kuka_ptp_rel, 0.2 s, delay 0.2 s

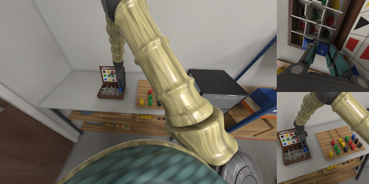R joints 129 -9 -3 91 16 -44 110, 802 -155 72, -8 4 -100, 88 -46 -9, 33. Torso joints 612. Base. Head -24 46. Camera 124 -33 661, 64 -28 -72, -41 -91 0

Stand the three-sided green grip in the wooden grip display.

PTP_REL {A1 2.40, A2 0.67, A3 -0.31, A4 2.83, A5 -0.13, A6 0.61, A7 -0.76}
GRIP(43.4)
